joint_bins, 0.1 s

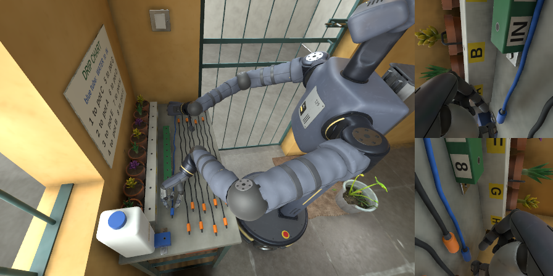R joints 60 18 -77 67 2 -76 27, 705 -206 36, 20 -75 -64, 97 26 0, 8, tips 15 30 125, 15 63 125, 6 44 75, -10 40 66, -22 39 60. L joints 82 33 -116 89 32 -95 66, 578 328 36, -16 75 -64, -98 -20 0, 8, tips 15 -30 124, 16 -63 125, 6 -44 75, -10 -40 66, -21 -39 60. Torso joints 661. Base. Camera 445 585 751, 5 -66 -75, -99 -14 6

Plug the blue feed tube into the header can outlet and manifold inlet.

127 126 128 123 126 129 130 22 128 128 128 128 128 128 128 128 128 128 128 128 128 128 128 125 126 128 124 127 129 130 22 128 128 128 128 128 128 128 128 128 128 128 128 128 128 128 128 128 128 128
